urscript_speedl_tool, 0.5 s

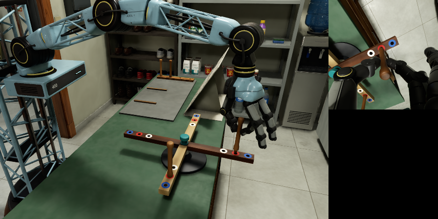R 240 401 667, 4 100 -5, 66 -7 -75, 8, tips 0 -17 175, 30 95 176, 0 15 177, -30 95 176. Base. Camera 574, 0 45 89, 100 0 0

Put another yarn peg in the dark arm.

speedl(in_tool([0.004, -0.003, 0.019, 0.00, 0.00, 0.00]), a=5)
rq_move(255)
set_thumb([0.000, 0.000, 0.000])
set_index([0.000, 0.000, 0.000])
set_middle([0.000, 0.000, 0.000])
set_ring([0.000, 0.000, 0.000])
set_base([0.000, 0.000, 0.000])
